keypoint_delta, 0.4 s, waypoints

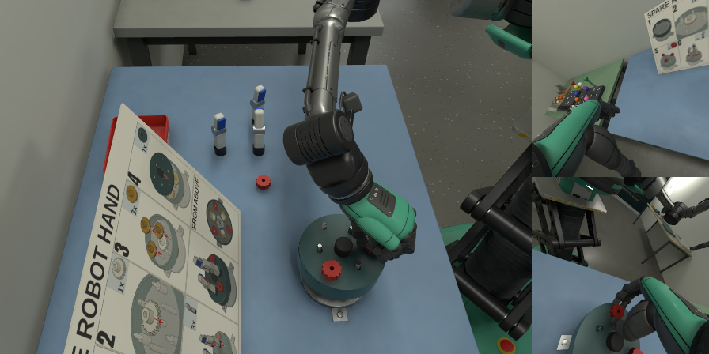R 169 578 343, -1 100 1, 94 1 -34, 17, tips 14 30 124, 25 62 125, 7 63 125, -9 40 61, -21 39 55. L 342 445 76, 0 100 0, 75 0 66, 96, tips 15 12 123, 21 -106 124, 4 -106 125, -12 -107 122, -28 -104 102. Base. Camera 686, 2 78 62, 100 -2 0

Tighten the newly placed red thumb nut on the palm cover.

R498500501530501508475500491t504524491i497487495m499487494r499501496l500501497 L500500500499500499499500499 B500500500
